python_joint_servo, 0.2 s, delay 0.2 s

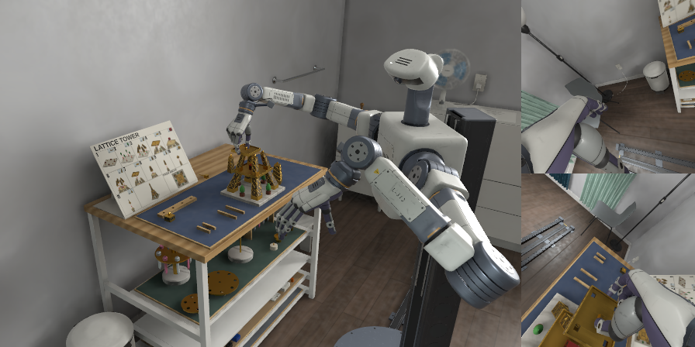R joints 90 64 -75 84 105 -79 -34, 571 -361 233, -7 -11 -99, 58 81 -13, 26, tips 16 19 124, 15 74 125, 6 45 63, -10 43 56, -22 42 51. L joints 19 81 16 131 82 -94 39, 406 363 299, 0 0 -100, -100 0 0, 96, tips 15 12 123, 21 -106 124, 4 -106 125, -13 -107 122, -28 -104 102. Torso joints 658. Base. Camera 530 1212 806, -2 -92 -40, -100 2 1
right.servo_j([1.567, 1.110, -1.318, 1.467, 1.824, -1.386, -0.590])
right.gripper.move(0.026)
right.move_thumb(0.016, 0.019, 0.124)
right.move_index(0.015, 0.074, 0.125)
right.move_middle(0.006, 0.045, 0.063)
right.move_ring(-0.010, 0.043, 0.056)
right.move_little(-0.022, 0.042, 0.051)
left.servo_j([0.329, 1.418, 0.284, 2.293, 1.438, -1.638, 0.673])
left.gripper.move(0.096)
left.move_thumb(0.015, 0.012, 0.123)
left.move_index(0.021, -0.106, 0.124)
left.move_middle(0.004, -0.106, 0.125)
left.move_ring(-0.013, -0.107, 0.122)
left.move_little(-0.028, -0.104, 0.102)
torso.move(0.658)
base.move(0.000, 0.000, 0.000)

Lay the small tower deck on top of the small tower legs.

right.servo_j([1.535, 1.228, -1.287, 1.470, 1.861, -1.427, -0.697])
right.gripper.move(0.010)
right.move_thumb(0.017, 0.037, 0.120)
right.move_index(0.017, 0.055, 0.121)
right.move_middle(0.006, 0.045, 0.062)
right.move_ring(-0.011, 0.044, 0.055)
right.move_little(-0.021, 0.041, 0.051)
left.servo_j([0.328, 1.420, 0.281, 2.291, 1.437, -1.635, 0.672])
